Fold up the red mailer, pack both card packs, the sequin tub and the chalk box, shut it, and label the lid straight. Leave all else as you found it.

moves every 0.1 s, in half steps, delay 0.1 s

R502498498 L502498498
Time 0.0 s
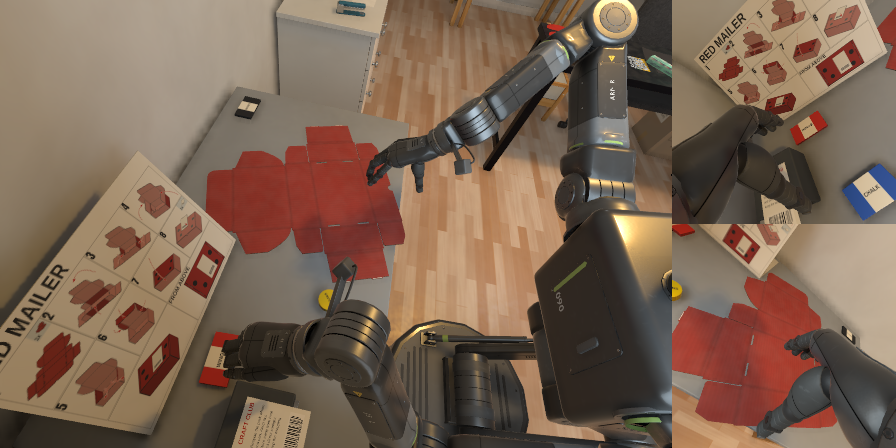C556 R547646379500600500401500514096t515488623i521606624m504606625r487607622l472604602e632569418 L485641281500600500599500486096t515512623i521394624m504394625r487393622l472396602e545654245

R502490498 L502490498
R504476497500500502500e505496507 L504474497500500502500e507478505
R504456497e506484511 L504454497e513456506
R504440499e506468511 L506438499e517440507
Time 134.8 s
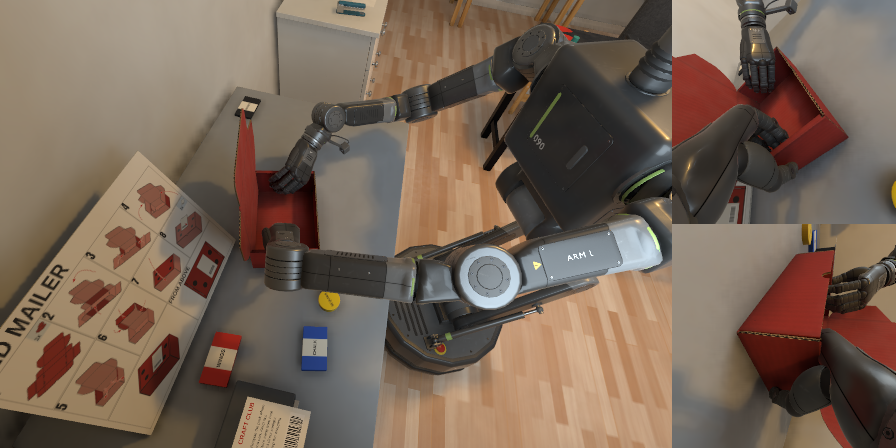C556 R476677398429571493509499400021t516527624i522563625m504563625r487563622l472563609e574648461 L485669340489599506507507400021t515471624i521435625m504435626r487434622l472434610e563611304

R502494500t500499500i499503500m500503500r500504500l501505500 L502484500t500504500i500498500m500498500r500497500l500497500
R502484500t500493500i499508500m500508500r500508500l501509500 L504446499500496500500t500509500i500493500m500493500r500492500l500493500
R502460500t499490500i500510500m500511500r500510500l500511500 L505412495500488500500t500514500i500487500m500488500r500487500l500487500e505474436
R502424498498502500500m500508500 L511406484500476498500t500516500i500484500m500485500r500485500l500485500
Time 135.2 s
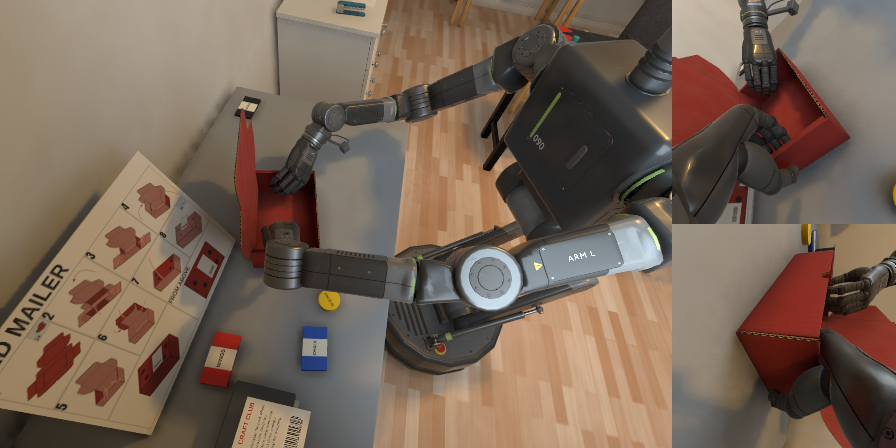C556 R476676399430571493509499400031t515524624i521570625m504570625r487570622l473572609e574648461 L485666341490599506508507401031t515476624i521430625m504430625r487429622l472427609e564610302

R502400498497506496500t500496500 L517428471501466496500
R500400498494516489500 L522454462501460496500l500495500
R498414502491526481500e474482490 L523472455501458496500
R502432510490530477500 L525486455501460496500
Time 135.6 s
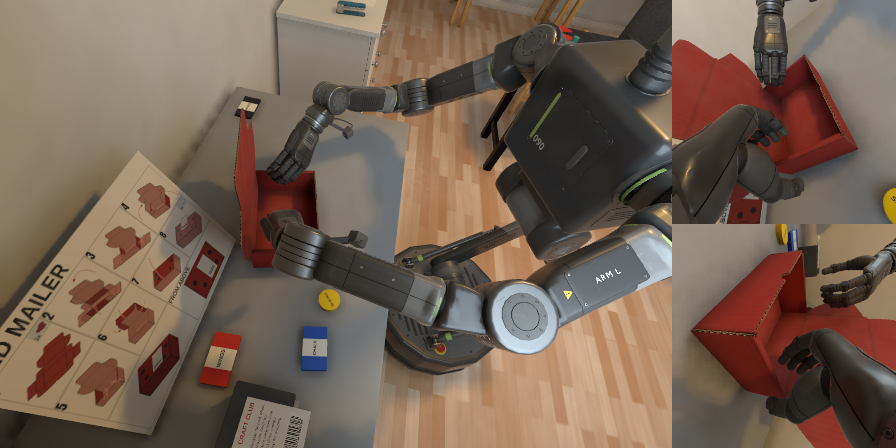C556 R476661399431572495504497400046t515516624i521577625m504577625r487578622l472580609e570644463 L487652336490599504527506404061t515491624i521415625m504415625r487415622l472412609e568606286

R504446522490532477500 L525492455501460496500
R504458534490532477500 L523496457501460496500
R505472540488532478500 L523496459501460496500
R506484544488532478500 L523496459501460496500
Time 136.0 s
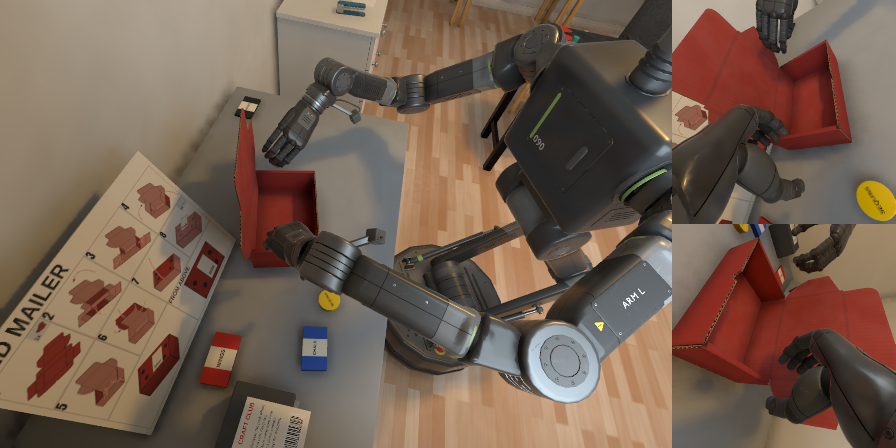C556 R477650403443582503482491402046t515516624i521577625m504578625r487578622l472580609e567641462 L491650327492600502552506415062t515492624i521414625m504415625r487414622l472412609e576606273

R506492544490532477500 L521496460501458496500
R506494544490530477500 L521496458501458494500e530484462
R504494544490530477500 L523496455501460494500e528482465
R504496546490532477500 L523494455501460496500
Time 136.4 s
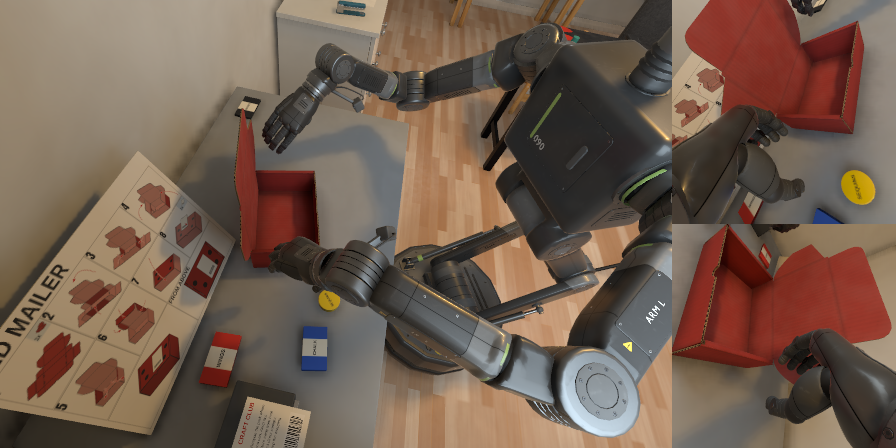C556 R478648413459591507458488410046t515516624i521577625m504578625r487578622l472580609e567640464 L496650318495600501576504435062t515492624i521414625m504415625r487414622l472412609e584603262

R506496544490532477500 L525496455499460496500
R506496546490532477500 L526496451499458496500
R506496546490530477500 L529496446501460494500
R505498550490532477500 L529496444501464496500
